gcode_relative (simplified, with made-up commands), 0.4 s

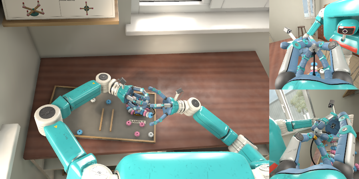R 389 74 199, -18 92 35, 39 40 -83, 6, tips 0 -9 123, 75 0 122, 0 10 123, -75 0 122. L 401 97 210, -52 -86 5, -63 41 66, 21, tips 0 17 123, 17 0 122, 0 -17 122, -17 0 122. Base. Camera -138 196 1080, 57 -5 -82, -3 -100 4

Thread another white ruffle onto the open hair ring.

T1 G91 G1 X0.0 Y0.0 Z0.0 A0.0 B0.0 C0.0 S0.0
T2 G91 G1 X1.6 Y2.1 Z-4.2 A0.5 B-0.6 C0.3 S5.7
T2 M100 (index) -0.3 -1.0 -0.7
T2 M100 (ring) -0.8 -1.0 0.5
